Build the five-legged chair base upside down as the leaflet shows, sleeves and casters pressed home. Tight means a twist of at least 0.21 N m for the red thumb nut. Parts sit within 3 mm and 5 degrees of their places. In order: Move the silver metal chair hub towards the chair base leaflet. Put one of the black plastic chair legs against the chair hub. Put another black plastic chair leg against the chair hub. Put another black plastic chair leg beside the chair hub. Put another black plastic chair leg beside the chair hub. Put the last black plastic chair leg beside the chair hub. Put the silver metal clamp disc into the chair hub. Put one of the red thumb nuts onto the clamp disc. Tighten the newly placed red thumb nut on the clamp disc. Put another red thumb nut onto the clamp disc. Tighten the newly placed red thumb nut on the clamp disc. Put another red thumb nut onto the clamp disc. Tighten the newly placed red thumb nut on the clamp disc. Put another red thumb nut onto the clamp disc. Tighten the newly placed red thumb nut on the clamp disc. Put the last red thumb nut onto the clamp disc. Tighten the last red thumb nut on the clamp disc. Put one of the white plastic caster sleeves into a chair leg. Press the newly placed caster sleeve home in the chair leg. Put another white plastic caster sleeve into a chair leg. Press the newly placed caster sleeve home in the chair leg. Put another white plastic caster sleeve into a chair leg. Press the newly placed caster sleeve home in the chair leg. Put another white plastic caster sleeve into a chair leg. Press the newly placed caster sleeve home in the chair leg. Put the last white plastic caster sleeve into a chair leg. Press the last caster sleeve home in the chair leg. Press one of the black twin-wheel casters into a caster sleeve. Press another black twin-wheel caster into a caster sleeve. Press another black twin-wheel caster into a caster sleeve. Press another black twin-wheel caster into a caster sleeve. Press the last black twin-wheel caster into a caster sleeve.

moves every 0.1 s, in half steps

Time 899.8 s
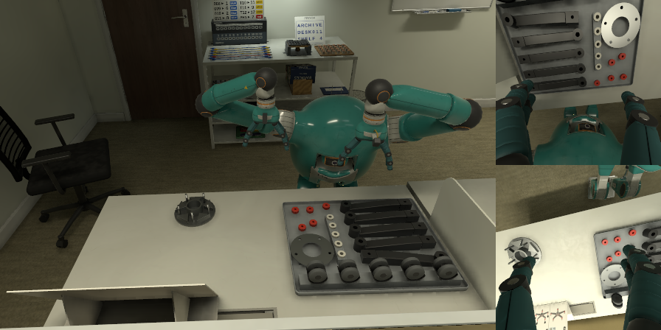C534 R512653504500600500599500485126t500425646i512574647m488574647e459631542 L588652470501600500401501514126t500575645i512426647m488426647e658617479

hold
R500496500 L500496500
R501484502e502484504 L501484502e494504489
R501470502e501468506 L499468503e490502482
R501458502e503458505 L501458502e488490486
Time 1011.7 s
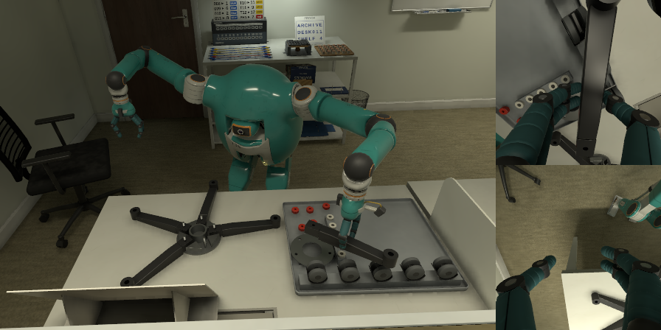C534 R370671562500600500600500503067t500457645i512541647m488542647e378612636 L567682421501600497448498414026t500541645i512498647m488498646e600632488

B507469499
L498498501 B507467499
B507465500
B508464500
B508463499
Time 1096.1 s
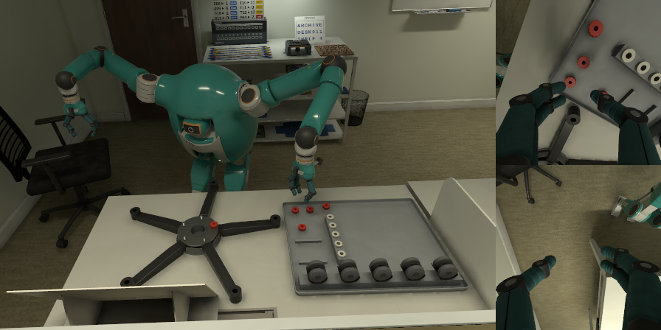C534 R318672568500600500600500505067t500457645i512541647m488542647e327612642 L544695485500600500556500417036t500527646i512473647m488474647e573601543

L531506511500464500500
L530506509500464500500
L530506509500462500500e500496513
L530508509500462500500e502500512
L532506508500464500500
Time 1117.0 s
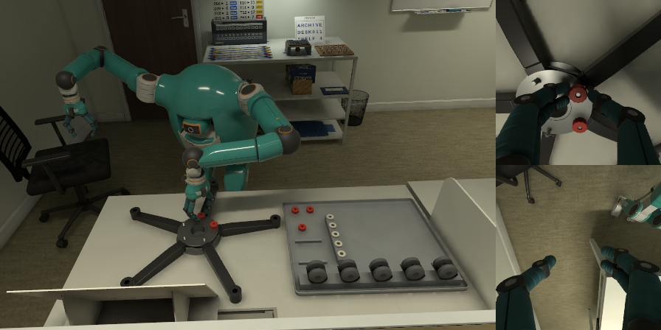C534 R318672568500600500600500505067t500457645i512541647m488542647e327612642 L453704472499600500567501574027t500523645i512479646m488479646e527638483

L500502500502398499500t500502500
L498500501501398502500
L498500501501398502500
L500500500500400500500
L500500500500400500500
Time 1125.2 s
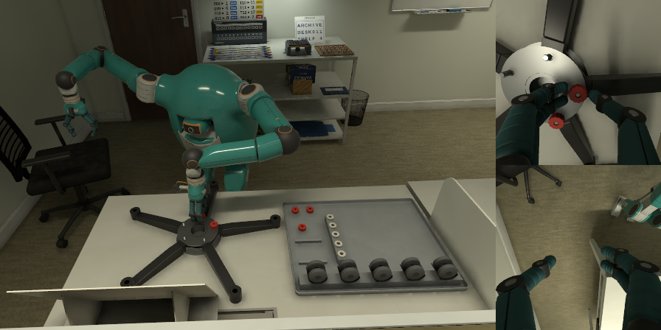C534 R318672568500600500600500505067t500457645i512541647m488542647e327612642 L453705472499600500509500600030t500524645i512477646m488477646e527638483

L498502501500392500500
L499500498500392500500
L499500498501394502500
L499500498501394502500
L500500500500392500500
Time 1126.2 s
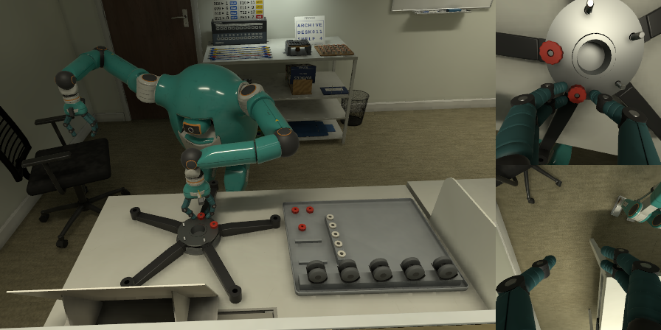C534 R318672568500600500600500505067t500457645i512541647m488542647e327612642 L453705472500600500408500462031t500525645i512476646m488477646e526640483

L501500497500394500500
L500500500500394500500e500498500
L500500500500392500500
L502500499501392502500
L503502501501392502500
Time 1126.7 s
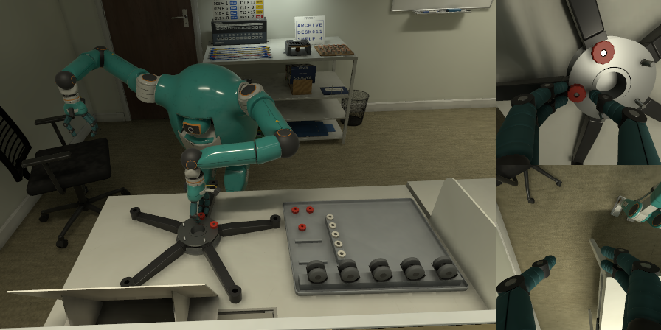C534 R318672568500600500600500505067t500457645i512541647m488542647e327612642 L453705471500600500484500401031t500525645i512476646m488477646e526641483

L503500501500392500500
L500500500500392500500
L500500500501392502500e500498500
L501500502501400502500
L500498500500438500500
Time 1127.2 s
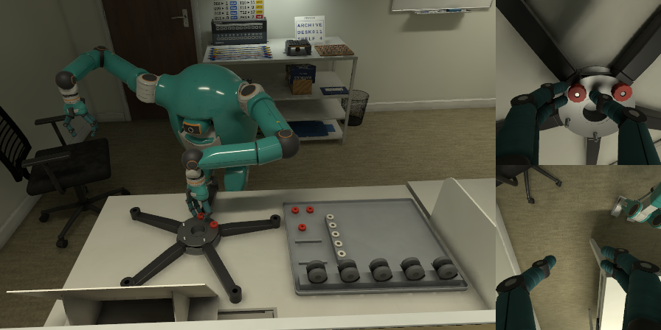C534 R318672568500600500600500505067t500457645i512541647m488542647e327612642 L453705471500600500575500433031t500525645i512476646m488477646e527642483

L500500500
hold
hold
Lt500495500i500505500m500504500
L500498500
L498498501500502500500t500495500
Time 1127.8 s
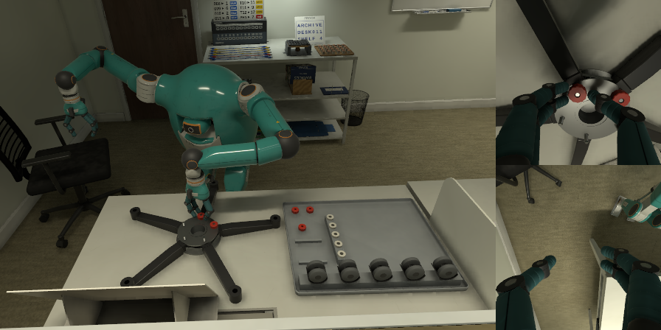C534 R318672568500600500600500505067t500457645i512541647m488542647e327612642 L453705471500600500580500441025t500521645i512479646m488479646e527642483

L498498501500504500500t500495500i500505500m500504500
L499500503500506500500t500500499i500505500m500504501
L498500501500510500500t500501500i500502500
L500500500500524500500i500499500m500504501
L500500500500542500500m500506500
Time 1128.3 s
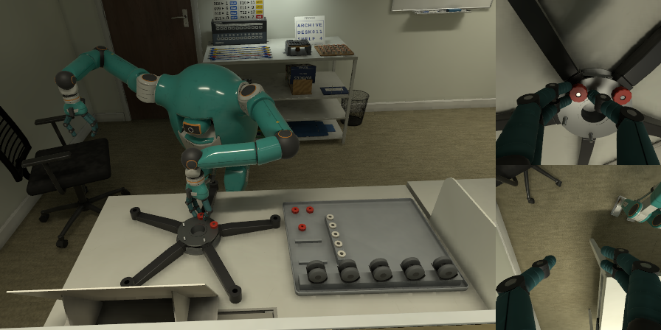C534 R318672568500600500600500505067t500457645i512541647m488542647e327612642 L453705472500600500574500432022t500522646i512482647m488483647e526642483

L500502500500568500500t500498499i500502499m500502499
L500504500500588500500t500483494i500513496m500511495
L502504499499596498500t500470485i500524490m500521489
L502506499499598498500t500463478i500530485m500528485
L500506500499598498500i500530485e497494499
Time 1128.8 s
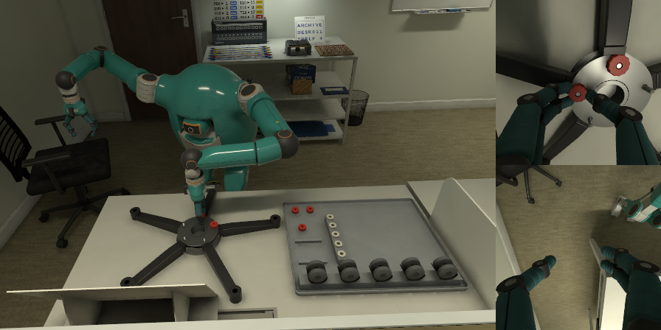C534 R318672568500600500600500505067t500457645i512541647m488542647e327612642 L453705472500600500503500400016t500518644i512483646m488487646e526642483

L503506501499598498500i500531485
L502508499499598498500
L502508499499596498500t500466480
L502510499500598500500
L502512499500598500500
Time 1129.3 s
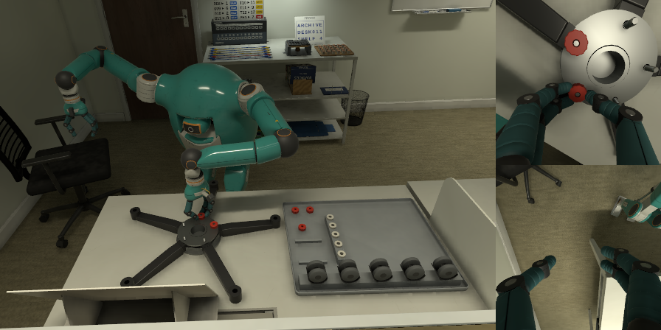C534 R318672568500600500600500505067t500457645i512541647m488542647e327612642 L453705472500600500421500438015t500518644i512483646m488487645e526641483

L502512499499598498500e497496499
L501512497499598498500e502492499
L501512497500598500500
L501512497500598500500
L499512498500598500500
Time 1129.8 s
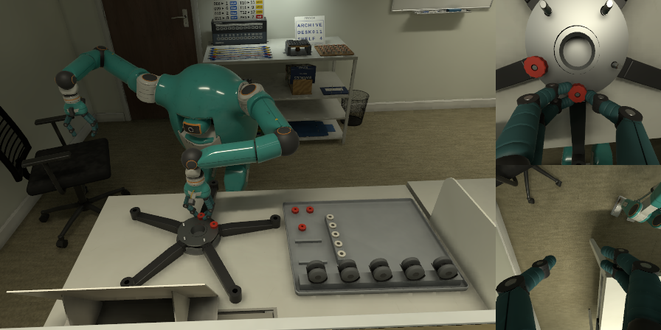C534 R319672568500600500600500505067t500457645i512541647m488542647e327612642 L453706472501600500403501526015t500517644i512483646m488487645e526639483

L498512496500598500500
L498512496500598500500
L496512497500592500500
L496512497501558502500
hold
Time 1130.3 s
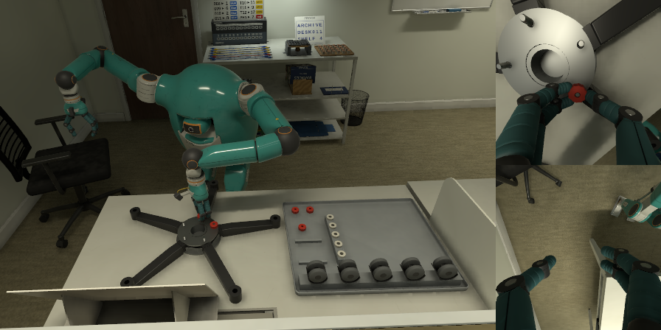C534 R319672568500600500600500505067t500457645i512541647m488542647e327612642 L454706472500600500451500587015t500518644i512483646m488487645e527639483

hold
hold
L496510497500514500500
L497510499500526500500
L497510499500530500500e500496500
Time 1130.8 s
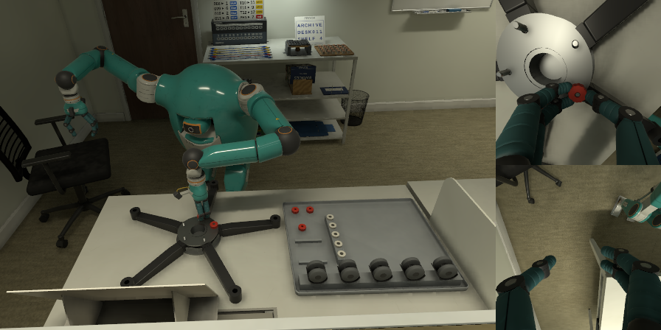C534 R318672568500600500600500505067t500457645i512541647m488542647e327612642 L454706472500600499461501592015t500518644i512483646m488487645e527639483

L499510498500530500500
L499510498501530502500
L500508500501530502500
L500508500502532499500
L502508499502530499500i500532484m500526487
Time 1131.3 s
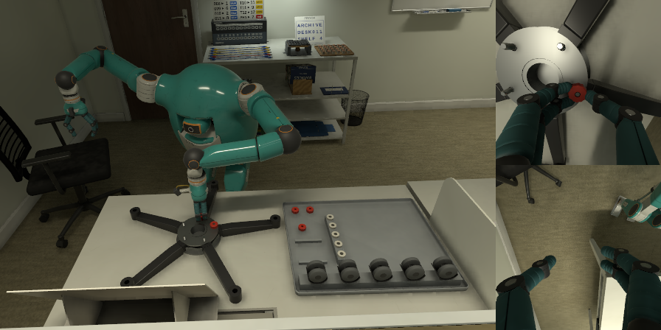C534 R318672568500600500600500505067t500457645i512541647m488542647e327612642 L454706472499600500488500599015t500518644i512483646m488487645e527638483

L500508500500518500500
hold
hold
Lt500482492i500517494m500513495
Lt500500501i500501500m500501500
Lt500501500i500499500m500499500
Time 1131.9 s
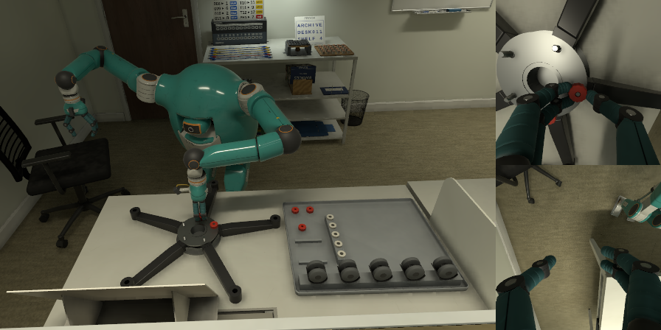C534 R318672568500600500600500505067t500457645i512541647m488542647e327612642 L454706472499600499495501600018t500520645i512482646m488487646e528637483

L501508502502502499500t500502500i500498500m500497500
Lt500503499i500497500m500496500
Lt500506500i500494500m500489501
Lt500507501i500493500m500487501
Lt500504501i500492500
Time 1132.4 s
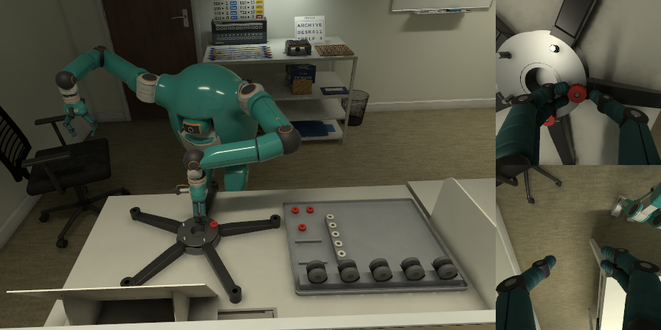C534 R318672568500600500600500505067t500457645i512541647m488542647e327612642 L454706472500600500496500600033t500526645i512476646m488477646e527638483

Li500493501
Lm500495501
L499500498i500496501
L499498498
L501496497i500498501m500498501
Lm500501500
